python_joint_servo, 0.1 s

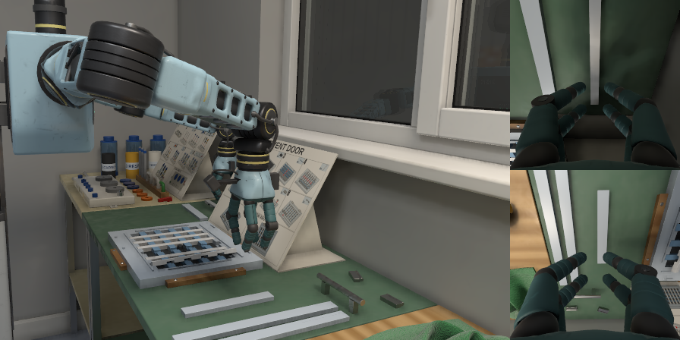R joints 38 94 -53 126 84 -75 -56, 347 -374 135, 0 0 -100, 1 100 0, 21, tips 19 -19 131, 19 19 131, -19 19 131, -19 -19 131. L joints 73 34 -89 62 -98 76 29, 574 247 57, -1 0 -100, 100 0 -1, 24, tips 19 20 131, 19 -20 131, -19 -20 131, -19 20 131. Torso joints 689. Base. Camera -47 -1134 421, 46 87 -18, 89 -46 3
right.servo_j([0.660, 1.649, -0.933, 2.196, 1.458, -1.317, -0.977])
right.gripper.move(0.021)
right.move_thumb(0.019, -0.019, 0.131)
right.move_index(0.019, 0.019, 0.131)
right.move_middle(-0.019, 0.019, 0.131)
right.move_ring(-0.019, -0.019, 0.131)
left.servo_j([1.275, 0.590, -1.554, 1.078, -1.718, 1.329, 0.503])
left.gripper.move(0.024)
left.move_thumb(0.019, 0.020, 0.131)
left.move_index(0.019, -0.020, 0.131)
left.move_middle(-0.019, -0.020, 0.131)
left.move_ring(-0.019, 0.020, 0.131)
torso.move(0.689)
base.move(0.000, 0.000, 0.000)

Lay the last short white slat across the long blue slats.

right.gripper.move(0.022)
left.servo_j([1.274, 0.594, -1.555, 1.086, -1.722, 1.326, 0.509])
left.gripper.move(0.022)
left.move_index(0.019, -0.019, 0.131)
left.move_ring(-0.019, 0.019, 0.131)
